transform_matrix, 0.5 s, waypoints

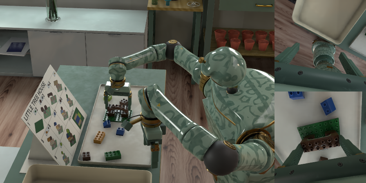R 484 -444 849, 0 0 -100, 96 -28 0, 94. L 462 163 1059, 0 0 -100, 0 -100 0, 110. Base. Camera 720 1307 2002, -16 -84 -52, -98 18 1
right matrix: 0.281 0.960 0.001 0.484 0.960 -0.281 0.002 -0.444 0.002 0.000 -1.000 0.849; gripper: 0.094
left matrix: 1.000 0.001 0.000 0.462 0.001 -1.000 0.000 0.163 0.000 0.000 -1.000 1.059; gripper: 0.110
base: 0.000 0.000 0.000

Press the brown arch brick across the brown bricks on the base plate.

right matrix: 0.279 0.960 0.000 0.484 0.960 -0.279 0.001 -0.446 0.001 -0.001 -1.000 0.844; gripper: 0.084
left matrix: 1.000 0.001 0.000 0.462 0.001 -1.000 0.002 0.164 0.000 -0.002 -1.000 1.059
